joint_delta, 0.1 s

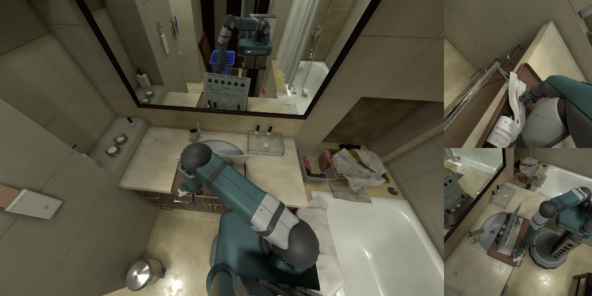R joints -60 71 102 -22 -30, 311 428 807, 23 -20 -95, 11 98 -18, 96, tips 15 -8 124, 19 105 124, 5 105 125. Torso joints 814. Base. Head 8 55. Camera 9 179 1755, 57 8 -82, 14 -99 0

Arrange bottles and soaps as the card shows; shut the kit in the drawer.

R508520485515477499t504500500i512510496m500500501 T499 B500500500 E500500
